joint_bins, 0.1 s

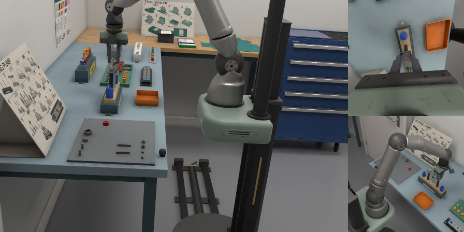R joints 0 22 -22 104 10 56 70, 505 -146 170, 0 0 -100, -99 11 0, 27. Torso joints 544. Base. Camera 348 1527 598, -7 -93 -37, -100 4 7

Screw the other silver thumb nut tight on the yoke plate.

127 128 127 128 129 129 134 1 128 128 128 128
